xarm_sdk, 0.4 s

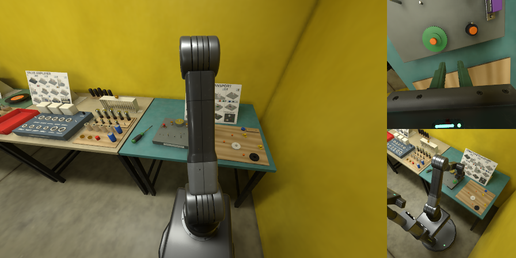R 545 45 938, 0 0 -100, 97 -23 0, 22. Base. Head 8 43. Camera -87 12 1527, 72 10 -69, 14 -99 0
arm.set_servo_cartesian([544.6, 45.0, 938.3, -179.8, -0.2, 76.6])
arm.set_gripper_position(169)
base.move(0.0, 0.0, 0.0)
head.move(8.1, 43.5)

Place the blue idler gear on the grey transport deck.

arm.set_servo_cartesian([583.2, -50.4, 931.3, -179.9, -0.1, 76.5])
arm.set_gripper_position(339)
base.move(0.1, 0.0, 0.0)
